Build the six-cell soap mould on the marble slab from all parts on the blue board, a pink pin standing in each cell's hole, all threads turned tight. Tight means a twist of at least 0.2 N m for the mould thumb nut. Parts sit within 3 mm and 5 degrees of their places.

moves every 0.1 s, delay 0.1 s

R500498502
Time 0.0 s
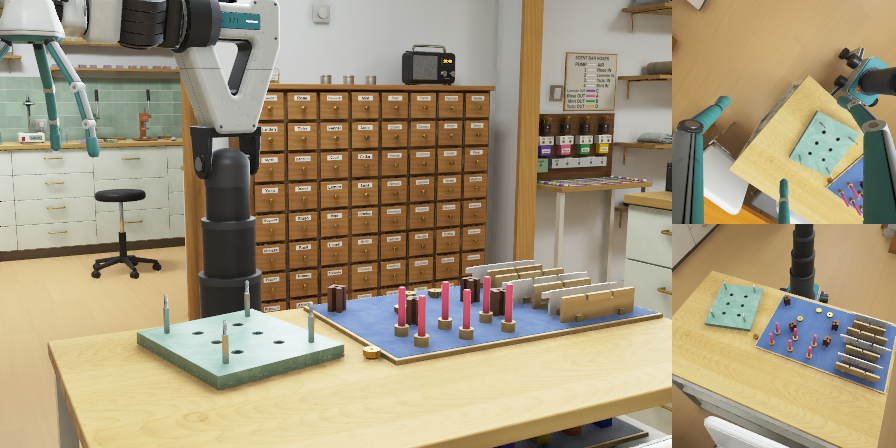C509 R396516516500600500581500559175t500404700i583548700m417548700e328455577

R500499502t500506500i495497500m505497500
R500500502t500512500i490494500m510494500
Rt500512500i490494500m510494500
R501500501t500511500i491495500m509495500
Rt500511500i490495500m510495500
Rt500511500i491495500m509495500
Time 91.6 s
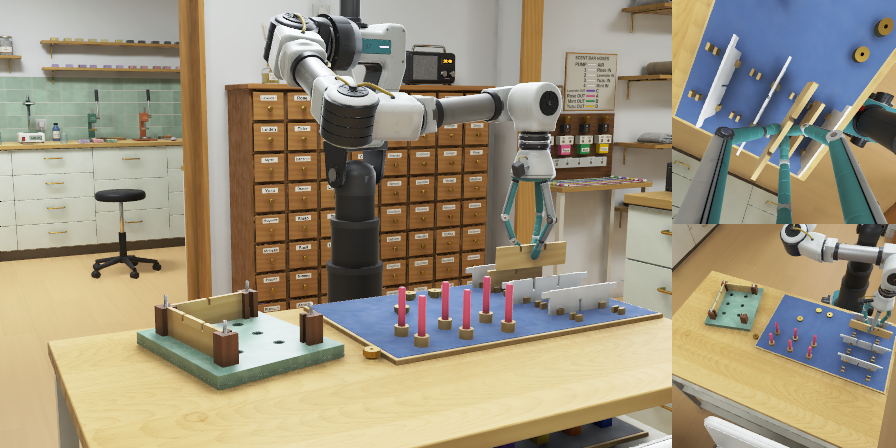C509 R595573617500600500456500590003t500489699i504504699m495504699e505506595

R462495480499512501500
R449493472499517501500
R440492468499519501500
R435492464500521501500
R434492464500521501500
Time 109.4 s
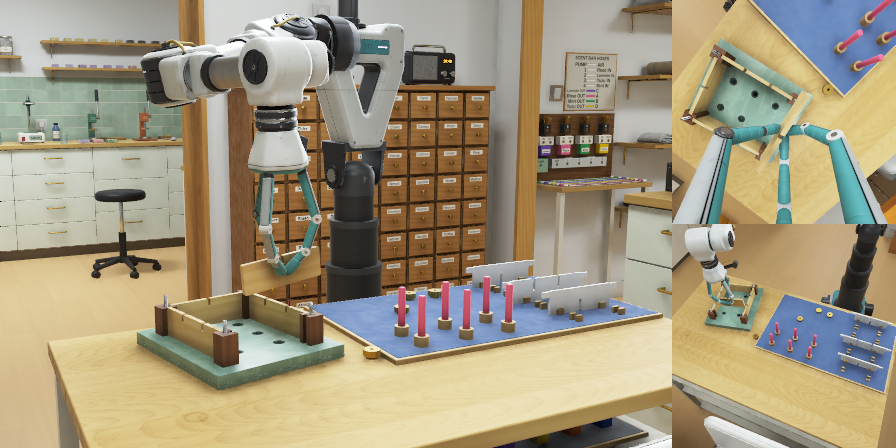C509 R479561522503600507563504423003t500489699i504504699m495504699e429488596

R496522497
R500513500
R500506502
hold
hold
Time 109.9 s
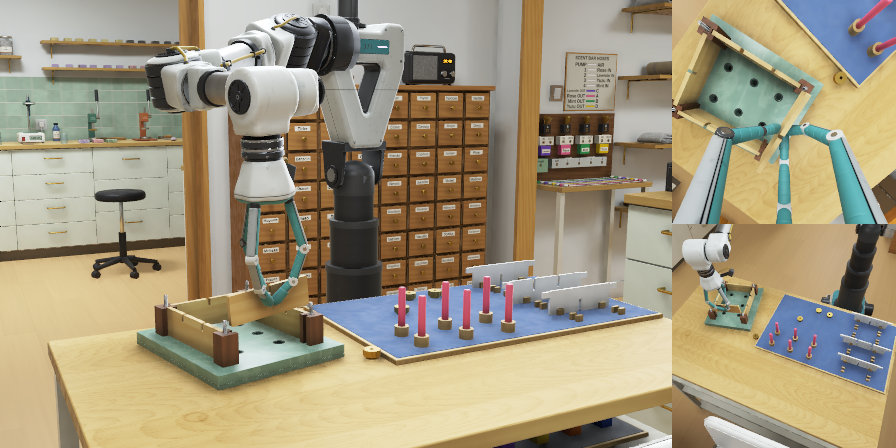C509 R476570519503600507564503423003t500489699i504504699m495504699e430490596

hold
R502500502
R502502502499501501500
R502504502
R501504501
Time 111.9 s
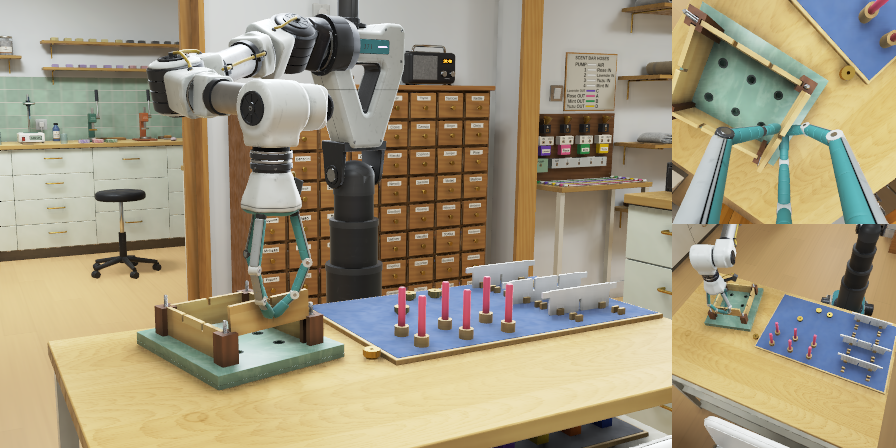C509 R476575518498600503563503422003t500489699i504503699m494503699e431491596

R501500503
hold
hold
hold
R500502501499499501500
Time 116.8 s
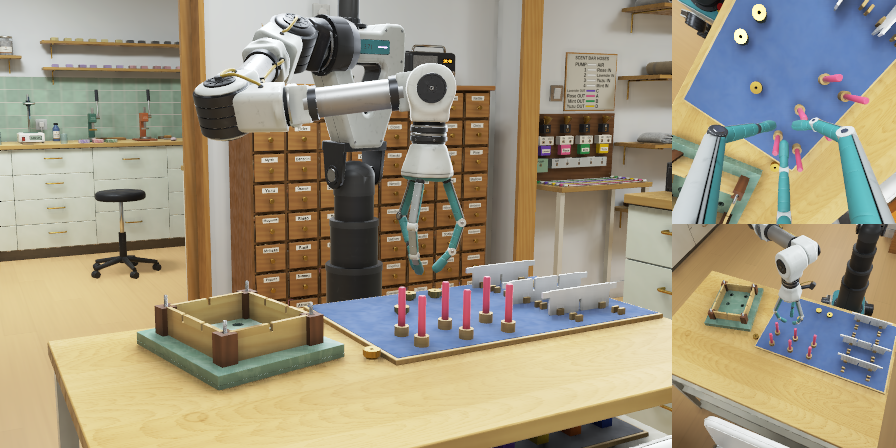C509 R539567562498600500555501416028t500480700i517510700m482510699e452502591

R563495546500504499500e551511498
R564495546500504499500e555512500
R564495546500503499500e557511503
R564495546500504499500e557502502
R563496546500505499500e557495503
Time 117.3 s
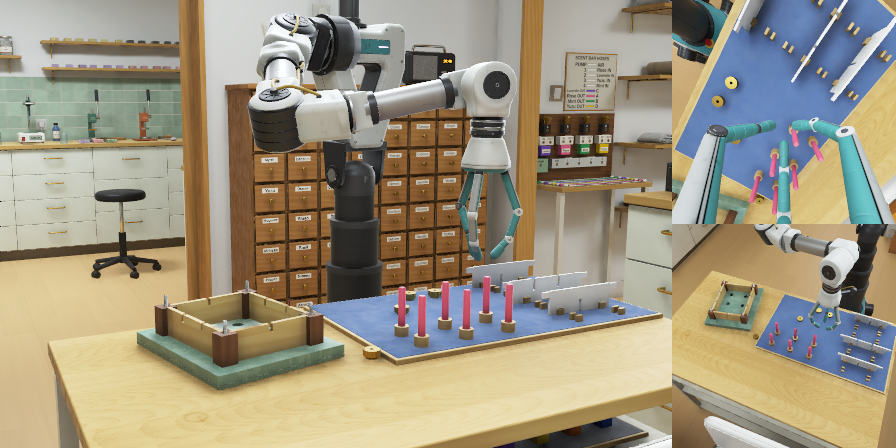C509 R567565582499600501550501413028t500480700i517510700m482510699e475507590

R563499546499506499500e557496507
R562505546e558502513
R560512544500502499500
R548521534500501499500
R533528524
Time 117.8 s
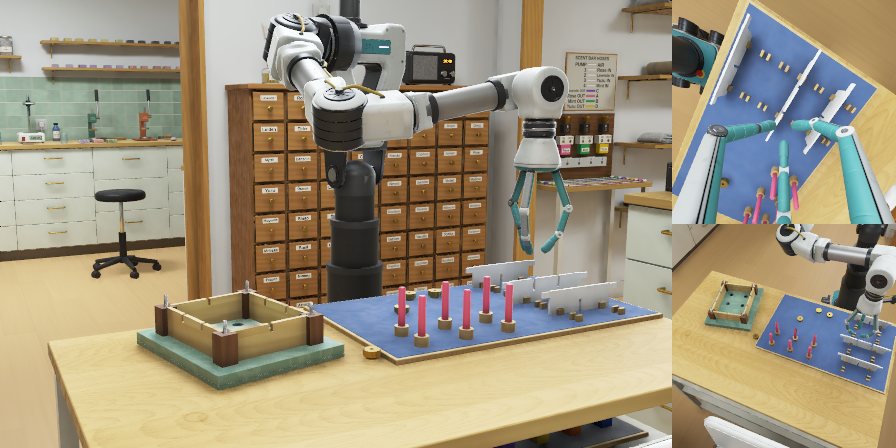C509 R595568601499600500545501411028t500480700i517510700m482510699e502507595

R517528513
R507522506
R501513502
hold
R500501501
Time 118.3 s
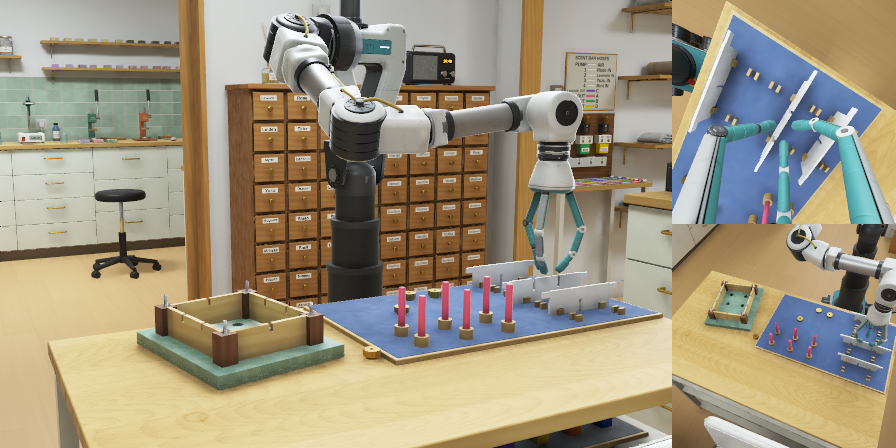C509 R601578606500600500544500410028t500480700i517510700m482510699e510512600

hold
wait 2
R500503501
R499507501
R499514501
R500518501
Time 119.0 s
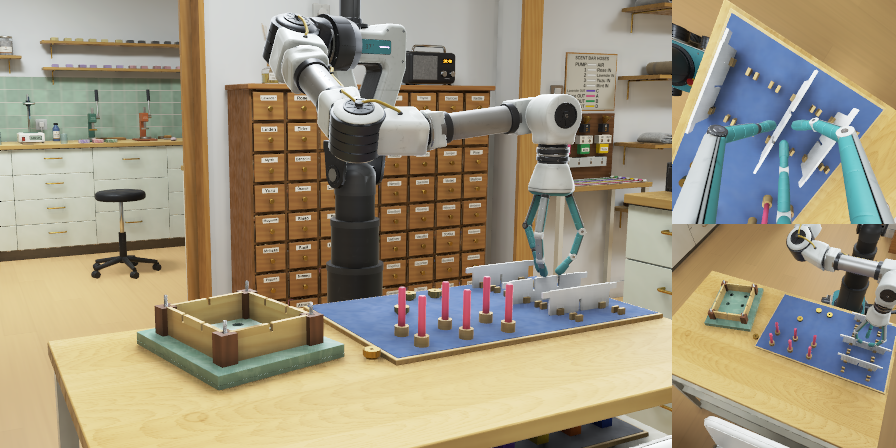C509 R601579606500600500544500410028t500480700i517510700m482510699e509512600

R500518501
R500514502
R500508501
hold
hold
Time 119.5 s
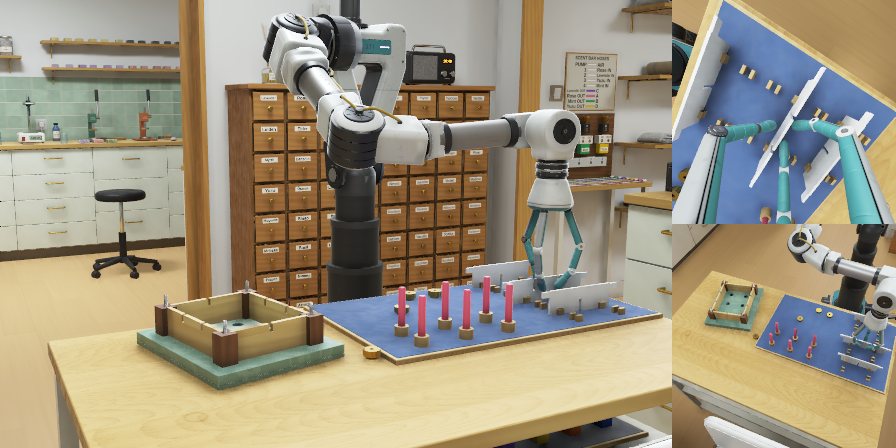C509 R601586606500600500544500410028t500480700i517510700m482510699e509515602

hold
Rt500503500i497498500m502499500
Rt500505500i496497500m504498500
Rt500505500i495497500
Rt500505500i495497500m504498500
Rt500505500i495497500m504498500
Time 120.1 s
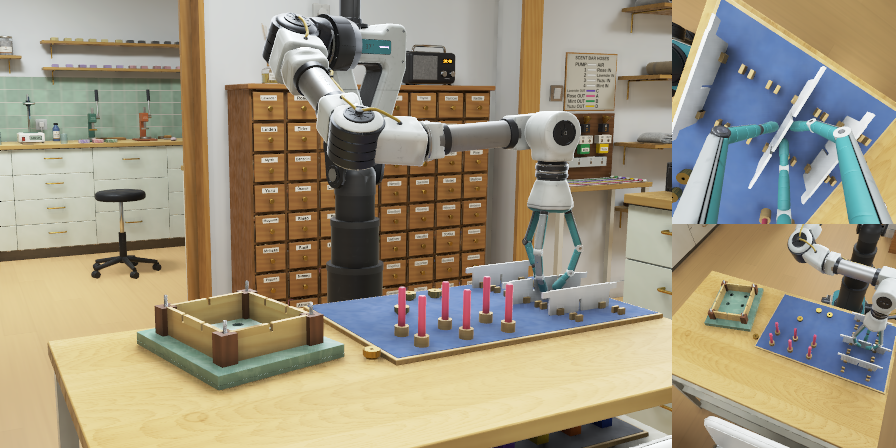C509 R601586606500600500544500410019t500484700i514508700m485509699e509515602

Rt500505500i495497500m504498500
Rt500505500i495497500m504497500
Rt500505500i495497500m504497500
Rt500500499i499500500m504497500
Rt500499499m504497500
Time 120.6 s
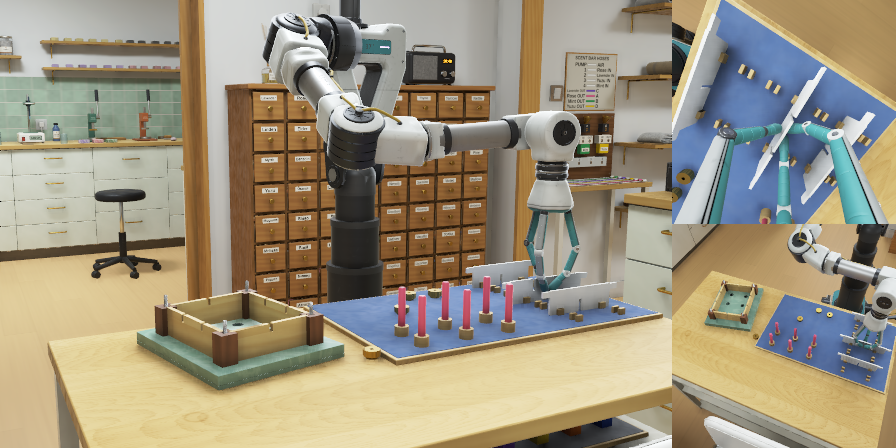C509 R601586606500600500544500410006t500491700i507505700m491505700e509515602

Rm505497500
Rt500502500i497497499m502499499
Rt500507498i492494497m505496497
Rt500511496i487492494m510493494
Rt500512496i487492494m512492494
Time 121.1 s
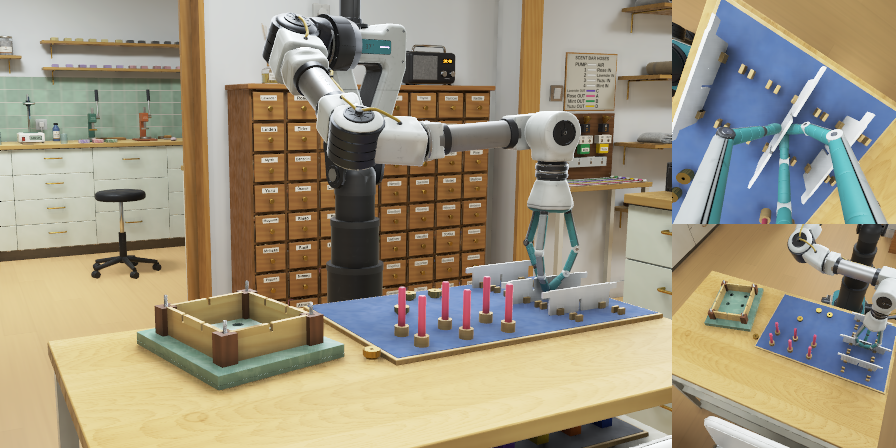C509 R601586605500600500544500410003t500490699i505504700m494504699e509515602

R500494501
R500487501t500511496
R500475501i488491494m511492495e501488494
R500467502e501485492
R500466502
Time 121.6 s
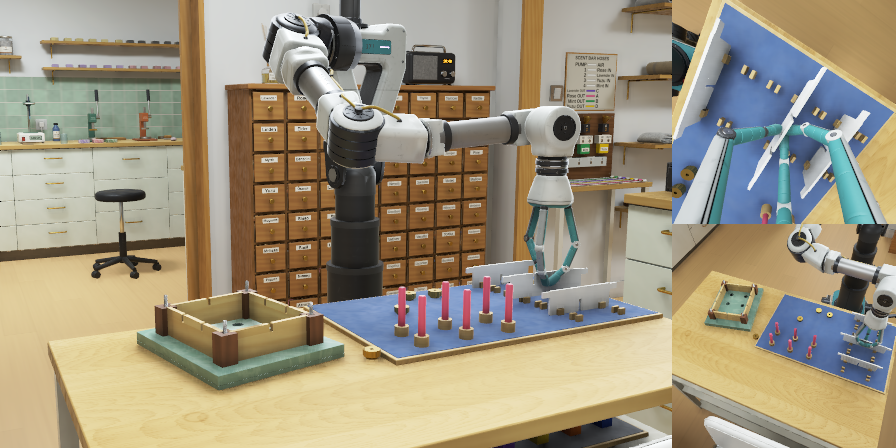C509 R601583605500600500544500410001t500491699i504503699m495503699e509514601

R500474502
R500483501
hold
hold
Ri489491495m510491495
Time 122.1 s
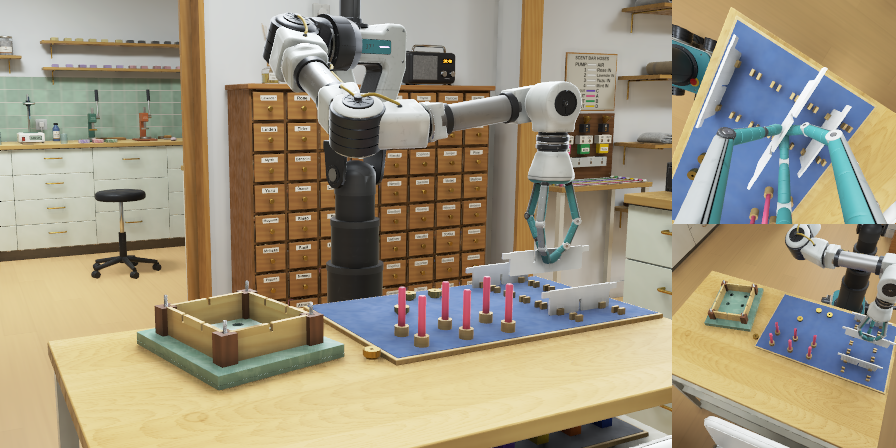C509 R601573605500600500544500410001t500491699i504503699m495503699e509510599

hold
hold
R496494499
R490489496
R475486489
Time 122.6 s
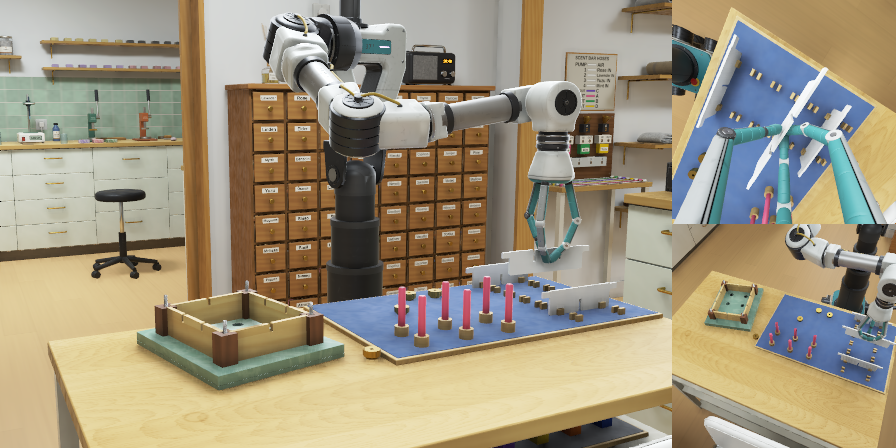C509 R600573605500600500544500410001t500491699i504503699m495503699e509510599

R460486482500502500500
R445488474500509500500i489490495m510490495
R435489470500517500500e436497484
R430492467500522500500
R429493467500523500500
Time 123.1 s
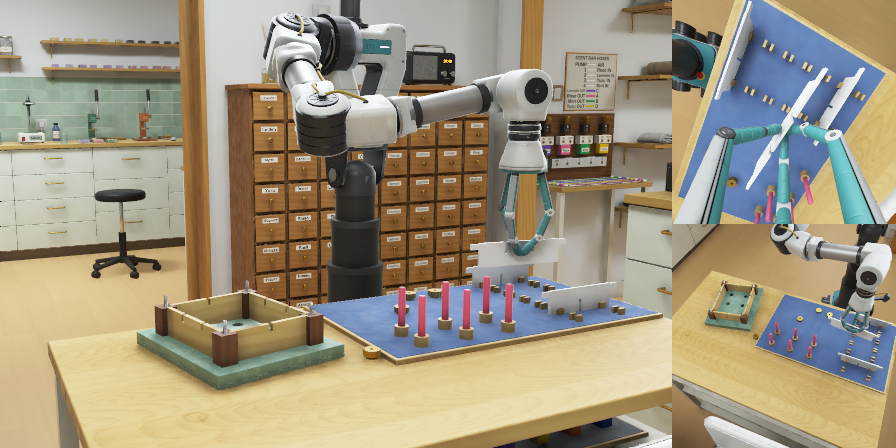C509 R583567597501600500536500407001t500491699i504503699m495502699e491509593

R430495467501521501500
R430495467501518501500
R430495466500517501500i490490494m510491495
R429495467500517501500e432481505
R429495467500517501500
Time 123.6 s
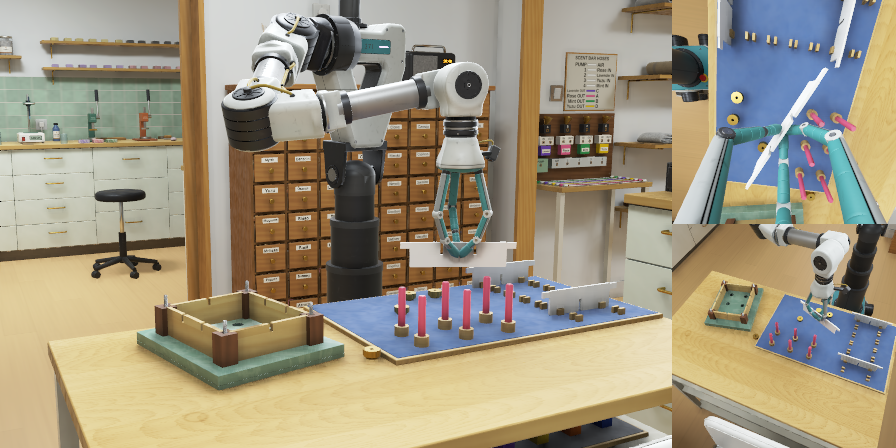C509 R551565581501600500506500400001t500491699i504503699m495502699e460506591

R429495467500516501500
R429495466500516501500
R430495466500516500500
R430495467500517500500
R429495467500517500500i491490495m509491495
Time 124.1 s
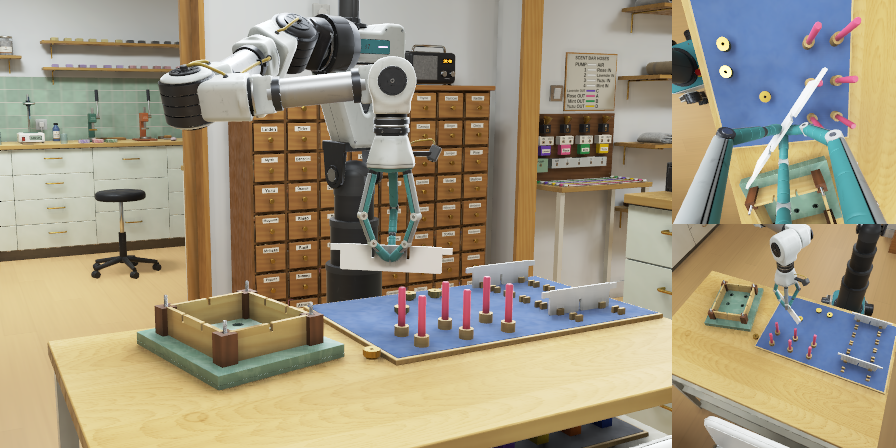C509 R520564566501600500481500402001t500490699i504502699m495502699e433496596

R429494466500517500500
R429495466499518500500
R429496467499523501500
R430497467499526501500
R432499468500522500500
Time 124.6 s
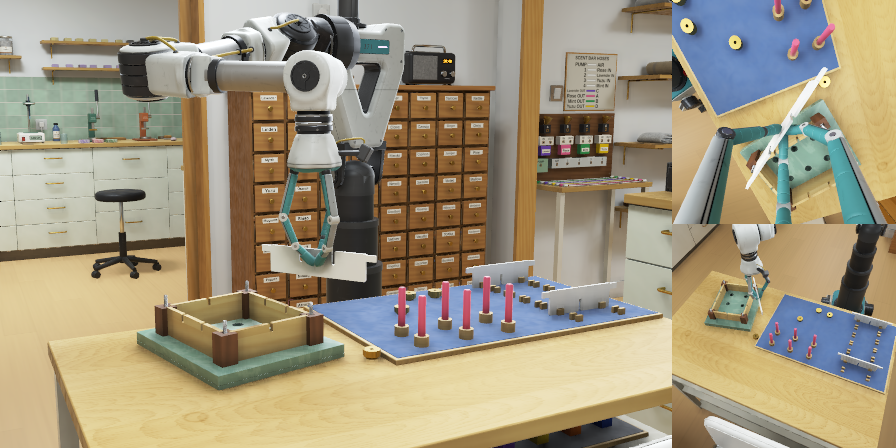C509 R488563550501600500454500411001t500490699i504502699m495502699e414484606

R436502469500513500500
R448508476
R463513483
R480517492
R492516497
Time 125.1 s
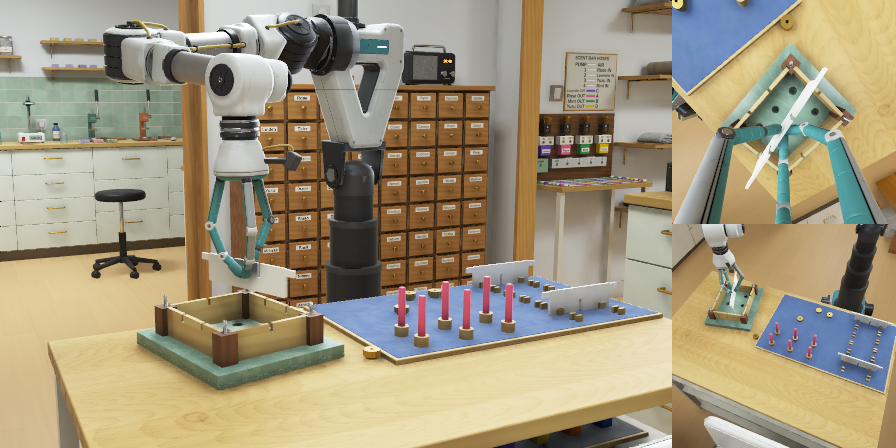C509 R463565538501600500437501422001t500490699i504502699m495502699e407477611

R499511501
R501506502i492490496
R500501502499500500500
hold
hold
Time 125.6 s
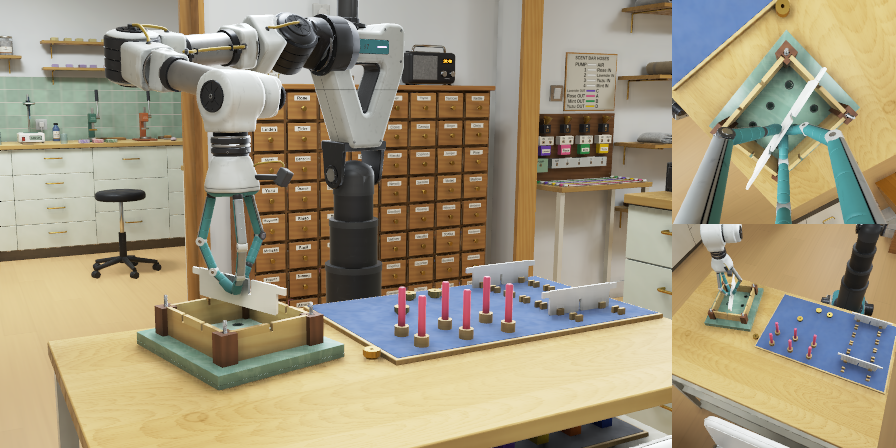C509 R461570537501600500437500422001t500490699i504502699m495502699e407478611

hold
R500501501499500499500
R500503501499499498500
R500508501i492490495m508491496
R500512501
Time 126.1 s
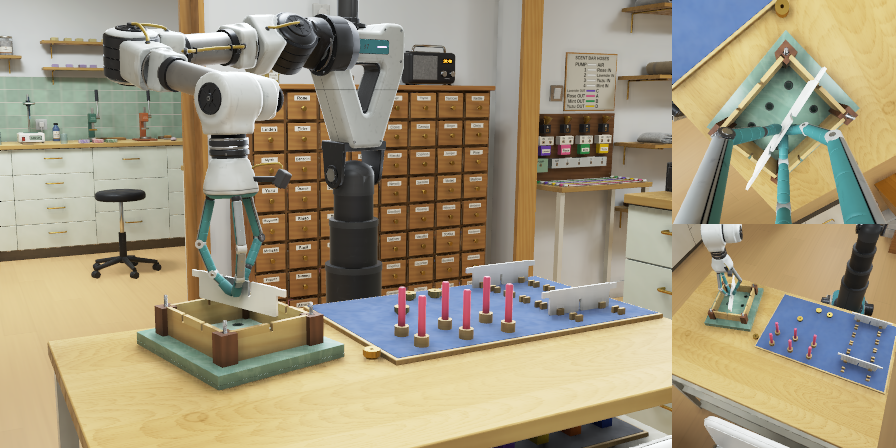C509 R460571537502600499438500422001t500490699i504502699m495502699e407477611

R501516501
R500516501
R500513501499504500500
R500510502499508500500
R500506502499512500500
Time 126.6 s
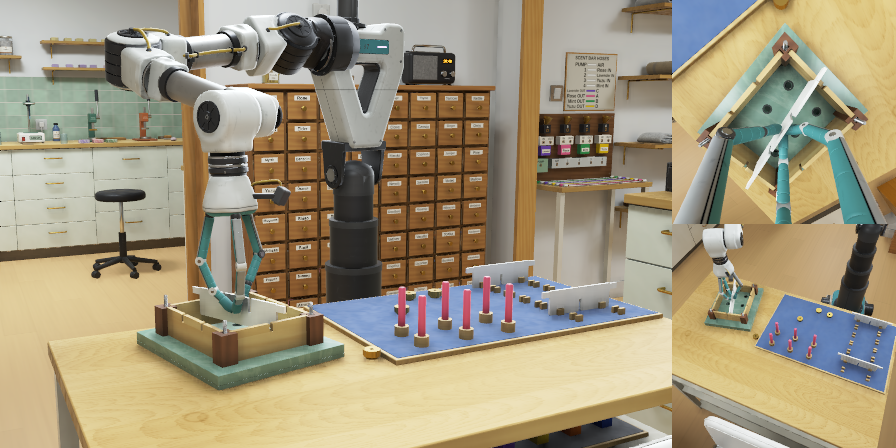C509 R460578536503600498436500423001t500490699i504502699m495502699e407480611

R500503503500514500500
R500501502500512500500
R501500502500509500500
R501500501
R501501501i493490496
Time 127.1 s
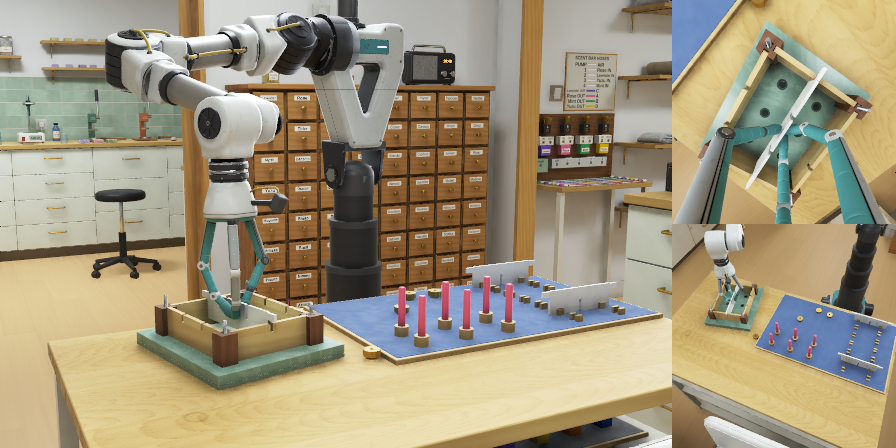C509 R460580537502600498424500435001t500490699i504502699m495502699e407480611

R500502501
R500504502
R500505502
R500507502
R500505501
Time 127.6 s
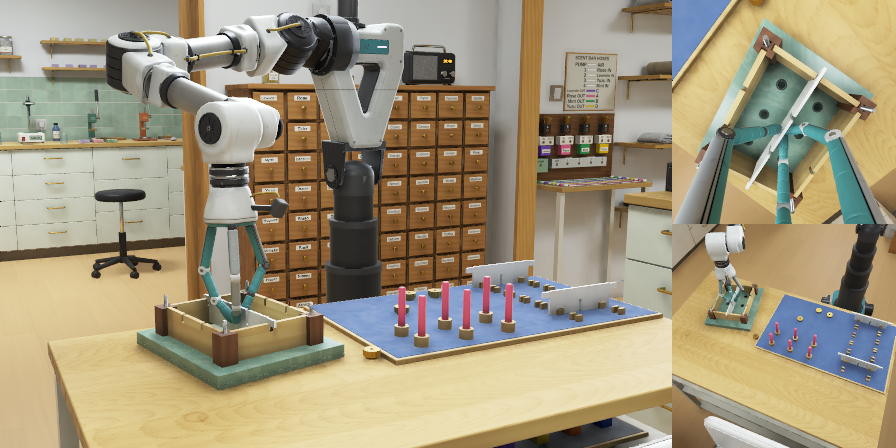C509 R460582537502600498424500435001t500490699i504502699m495502699e408481611

R500503501
hold
hold
Rt500509497i495492497m506493497
R500498502t500503499i498497499m502498499
Rt500499500i501500500m499500500
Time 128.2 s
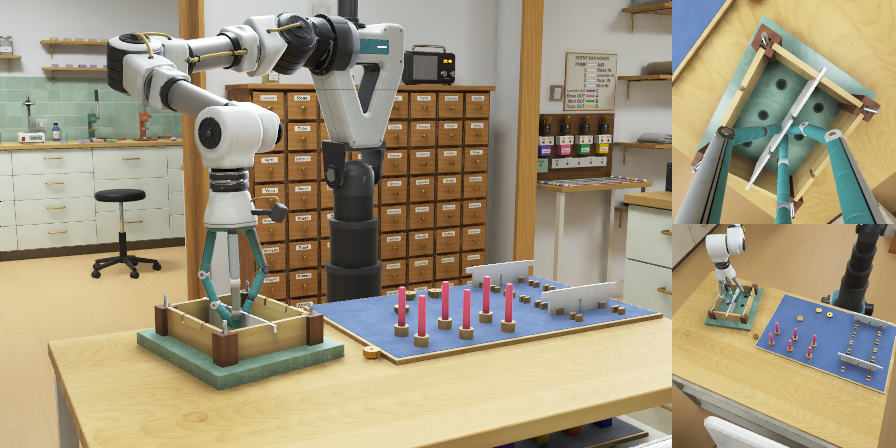C509 R460584537502600498424500435001t500490699i504502699m495502699e408482610

Rt500499500i501501500m499501500
R501498501t500499500i502501500m498501500
R501496501t500498500i502501500m498501500
R501491501t500494500i507503500m493504500
R501484501t500492500i510506500m491505500
R502476502t500495500
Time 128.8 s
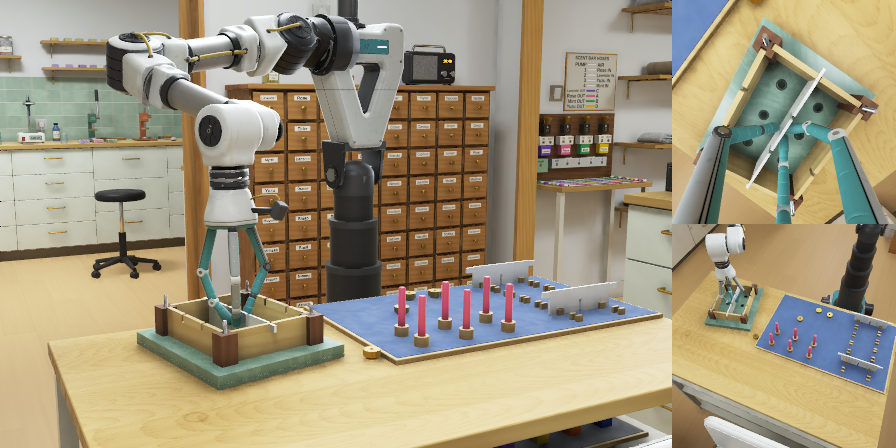C509 R461582537502600498424500435014t500484699i510505699m489506699e408481610

R507471504t500499500m496503500
R522472508e503494496
R539477514500499500500e509504492
R557484519500491500500e516513487
R567488523501482501500
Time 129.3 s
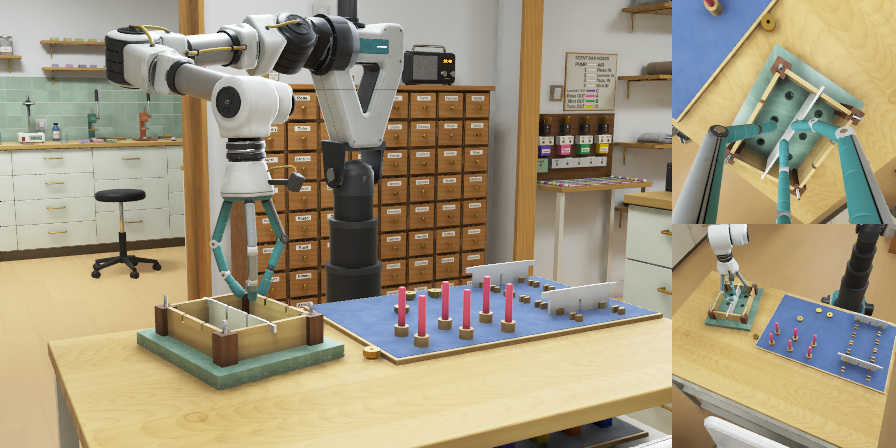C509 R469572539502600497424500435025t500481699i516510700m484509699e408479610

R572491524501475501500
R573492524500473501500
R573494524500475500500
R573494524500478500500
R573494524500480500500
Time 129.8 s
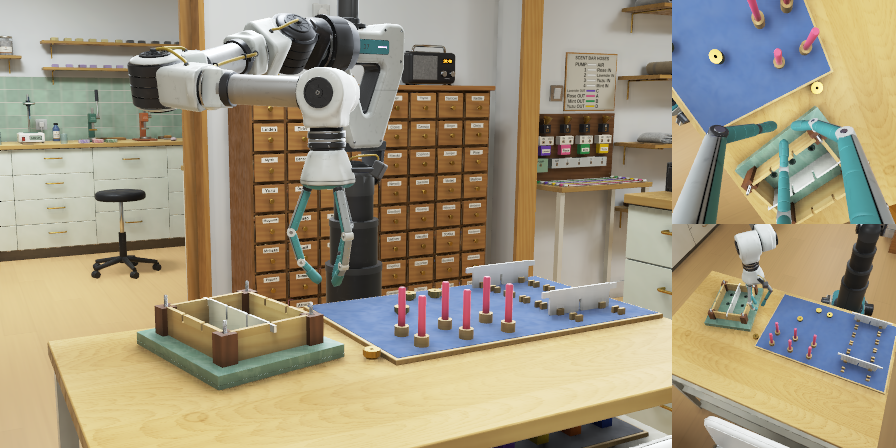C509 R500569549502600499452500412025t500481699i516510700m483509699e421490602

R573495524500480500500
R573495524500480500500e554518481
R573495524500480501500
R573495525500481501500
R574495525500481500500
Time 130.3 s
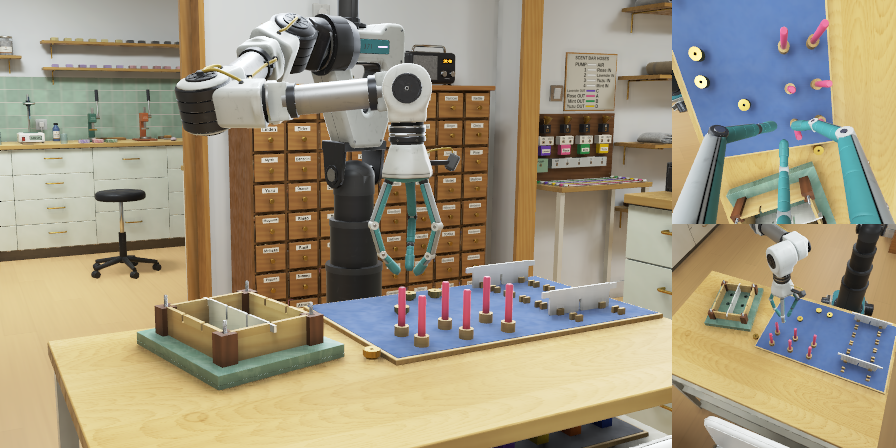C509 R533567559501600500481500402025t500481699i516510700m483509699e443499593

R573494525500481500500
R573494524500480500500
R573494524500480500500
R573496525499478500500e567499499
R573497525499472500500e567494502
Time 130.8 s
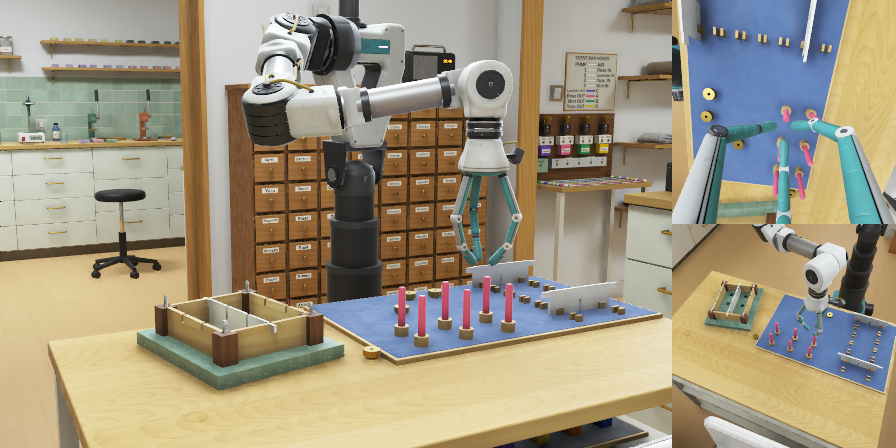C509 R565565569501600501511501401025t500481699i516510700m484509699e473504589

R573500525499468500500
R572505524499475500500
R568512523499486500500
R553521518
R537527513
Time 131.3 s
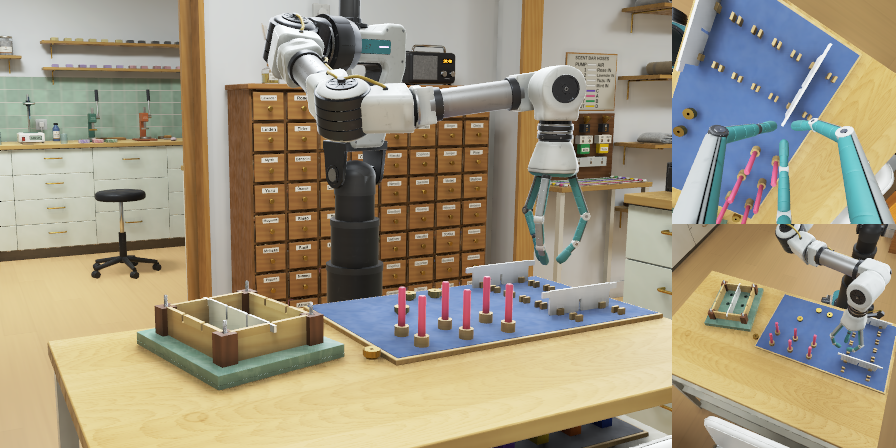C509 R596568579499600500544501410025t500481699i516510700m484509699e503502593

R518527507
R507522503
R501513501500500499500
hold
R500501501
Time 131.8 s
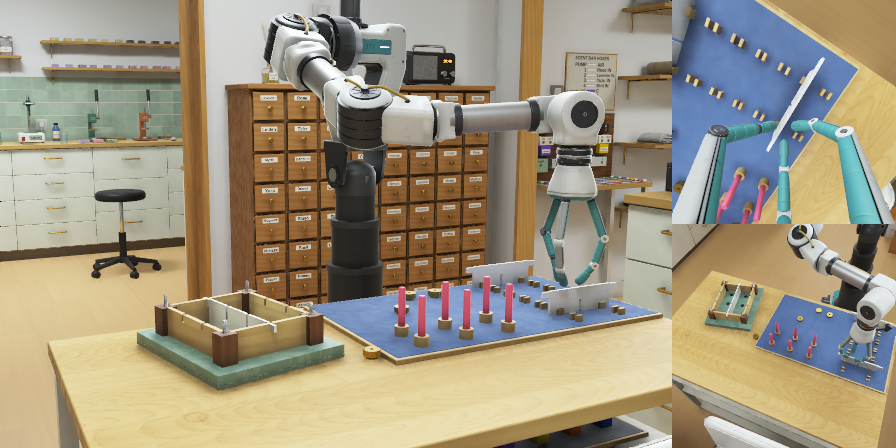C509 R603578581500600500544500410025t500481699i516510700m484509699e513506599

hold
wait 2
R500502502
R499506502
R499512502
R499516501
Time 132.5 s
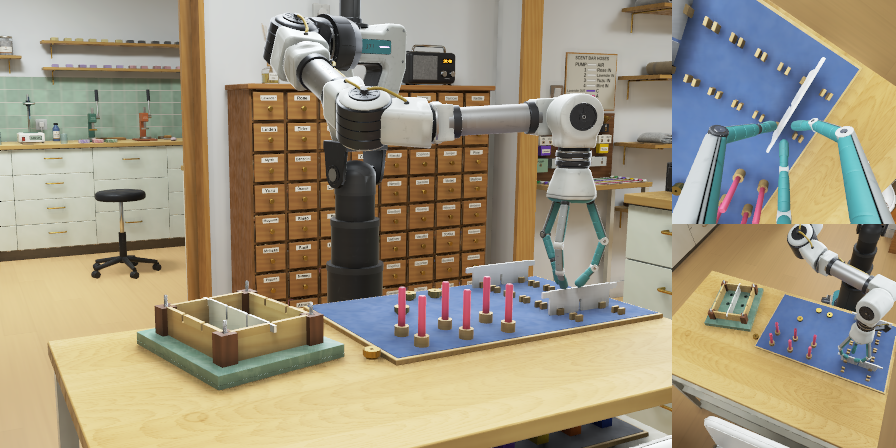C509 R603579581500600500544500410025t500481699i516510700m484509699e512507599

R500516501
R500512502e501502502
R500506502
R500502501
hold
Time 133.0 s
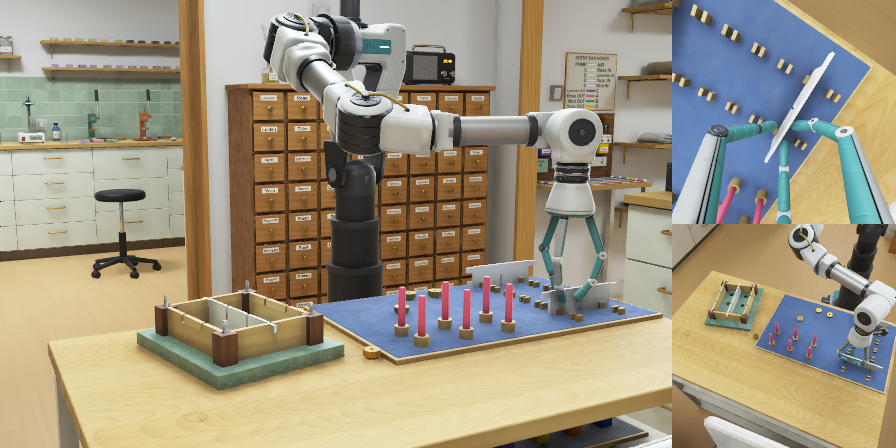C509 R603585582500600500544500410025t500481699i516510700m484509699e512509600

hold
hold
R500499502t500502500i498498500m501499500
Rt500504500i496497500m503498500
Rt500504500i496497500
Rt500504500i495498500m503498500
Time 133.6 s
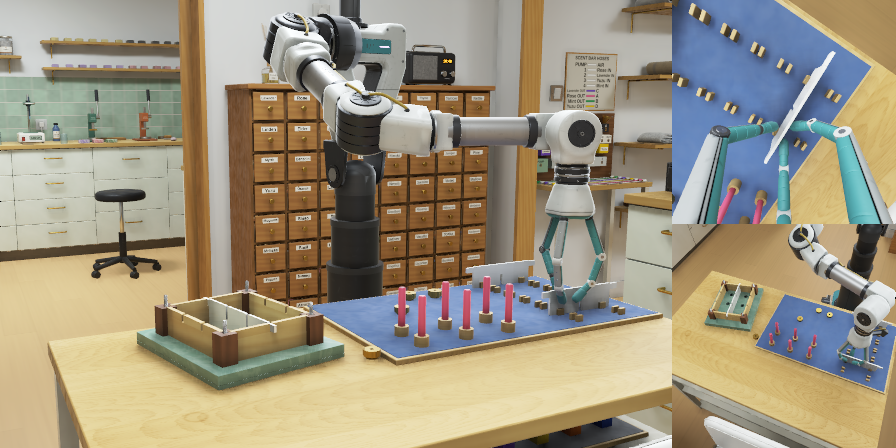C509 R603586582500600500544500410020t500484699i514508700m485508699e512509600

Rt500504500i495498500m503498500
Rt500504500i495498500m503498500
Rt500504500i496497500m503498500
Rt500504500i496497500m503498500
Rt500505500i500499500m503498501
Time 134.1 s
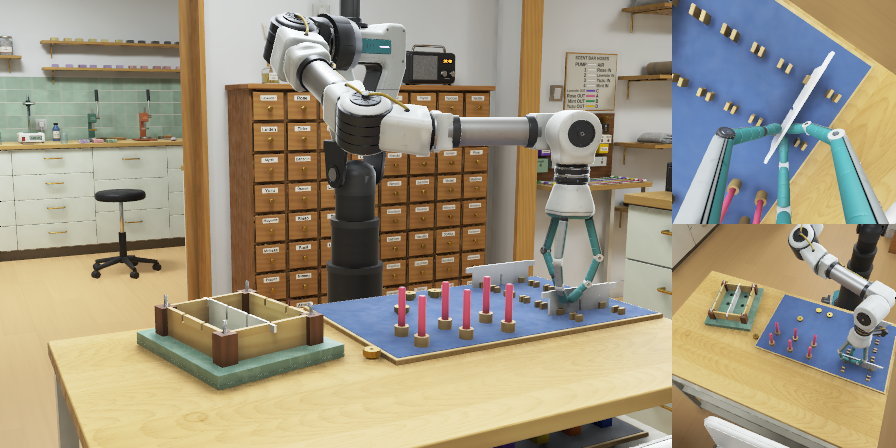C509 R603586582500600500544500410008t500490699i507505700m490506699e512509600

Rt500499500m504498501
Rm504498500
Rm506496499
Rt500505499i496497498m504497498
Rt500510497i490494496m509495496
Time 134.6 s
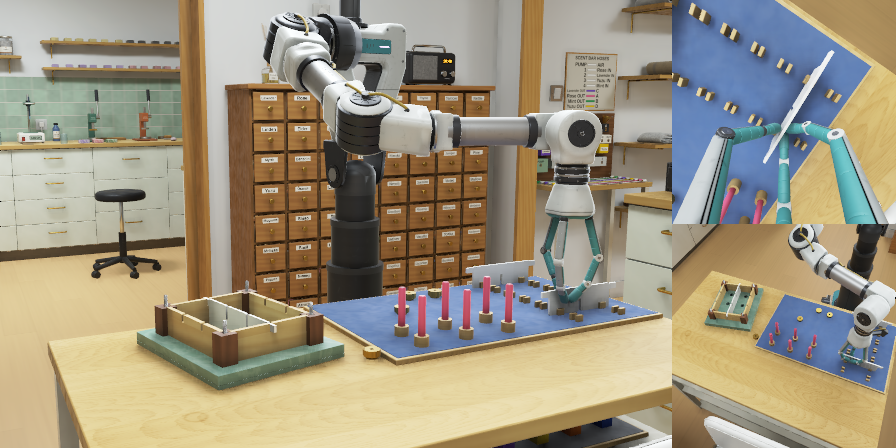C509 R603586581500600500544500410005t500488700i508504700m495503700e512509600

Rt500514495i485491493m513492493
Rt500513495i485491493m514491493
R500498501m514490493
R500493501
R500486501
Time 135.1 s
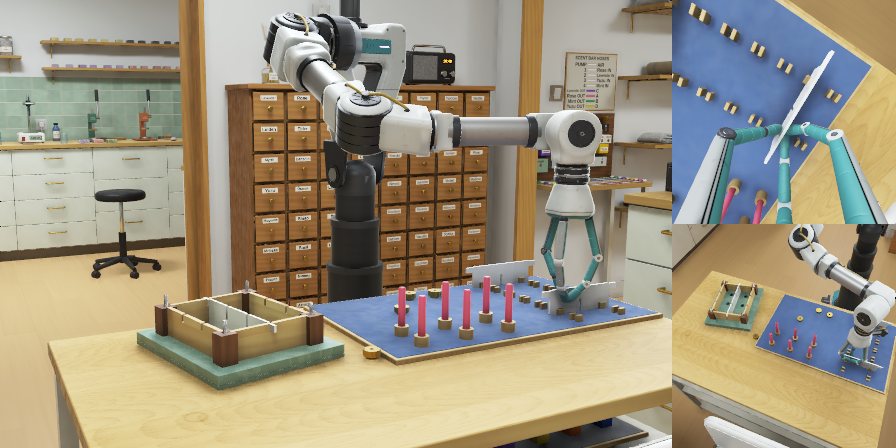C509 R603586581500600500544500410000t500491699i505503699m496503699e512509600

R501475501
R501467502
R500467501
R500474501
R499484501
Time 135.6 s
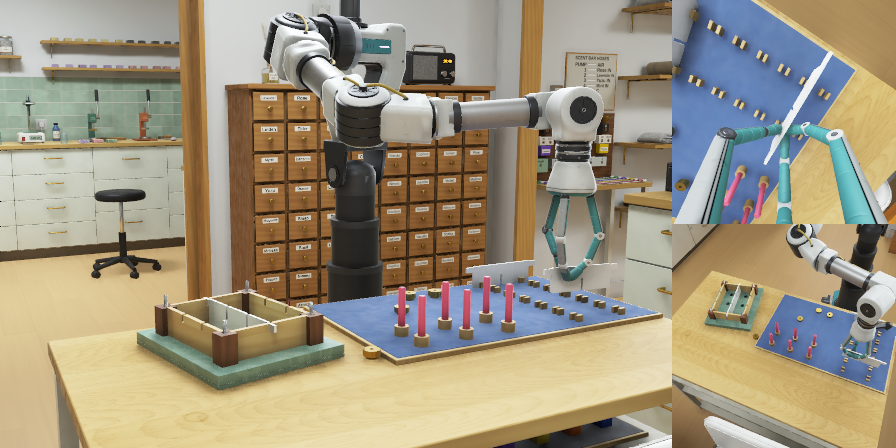C509 R603575581500600500544500410000t500491699i505503699m496503699e512505598

R500491502
hold
hold
hold
R498493500
R494485499
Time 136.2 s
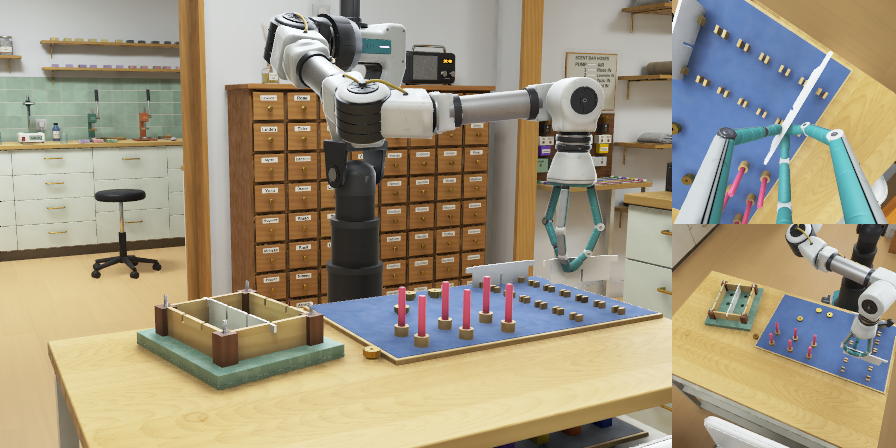C509 R603572582500600500544500410000t500491699i505503699m496503699e512504597

R481477493
R465473488e467490483
R447475480500498500500e450491479
R435480476500497500500e440492480
R428488473501496501500e435495484
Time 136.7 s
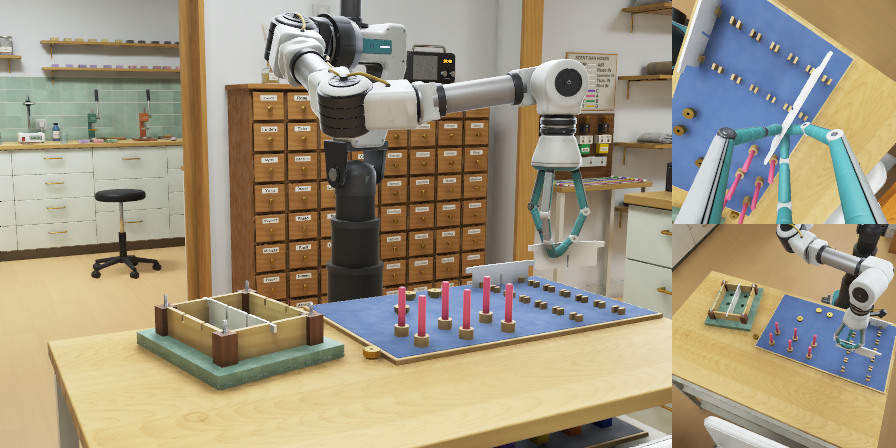C509 R593564577500600500545500410000t500491699i505503699m496503699e502501592

R427493473501496501500e434495489
R427495472501496501500e435494493
R427497473501496501500e435492497
R426498473501497501500
R426498473501497501500
